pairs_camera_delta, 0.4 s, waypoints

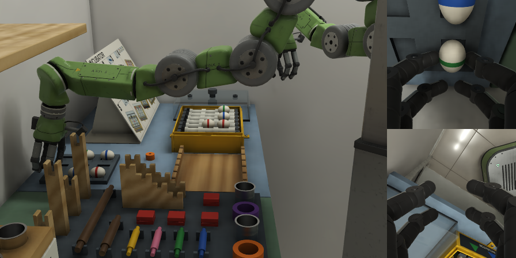R 321 -198 1611, 2 94 34, 51 29 -81, 34, tips 18 -25 147, 18 25 147, -18 25 147, -18 -25 146. L -383 103 1164, -20 92 34, -4 34 -94, 25, tips 19 21 146, 18 -20 146, -18 -11 143, -18 11 143. Base. Camera 1363, -2 -94 -34

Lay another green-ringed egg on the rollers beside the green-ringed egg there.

R: position x=+0 y=+0 z=+0 rotation rx=+0.0 ry=+0.0 rz=+0.0 grip=+1 thumb thumb_x=+0 thumb_y=+0 thumb_z=+0 index index_x=+0 index_y=+0 index_z=+0 middle middle_x=+0 middle_y=+1 middle_z=+0 ring ring_x=+0 ring_y=+0 ring_z=+0 | L: position x=+17 y=-49 z=-2 grip=-15 thumb thumb_x=+0 thumb_y=-9 thumb_z=-3 index index_x=+0 index_y=+13 index_z=-4 middle middle_x=+0 middle_y=+2 middle_z=+0 ring ring_x=+0 ring_y=-2 ring_z=+0 | base forward=+0 left=+0 turn_left=+0.0
